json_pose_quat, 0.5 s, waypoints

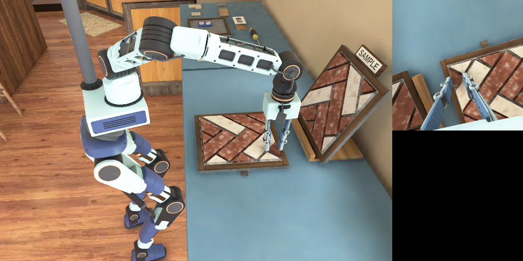R 447 -416 917, 0 1 -100, -96 29 0, 31. Base. Camera -28 -1061 1609, 24 74 -63, 94 -33 -3
{"arm": {"position": [0.447, -0.416, 0.917], "rotation": [0.001, -0.594, 0.804, 0.003], "gripper": 0.031}, "base": [0.000, 0.000, 0.000]}

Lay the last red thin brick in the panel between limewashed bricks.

{"arm": {"position": [0.447, -0.416, 0.909], "rotation": [0.001, -0.595, 0.804, 0.002], "gripper": 0.021}}
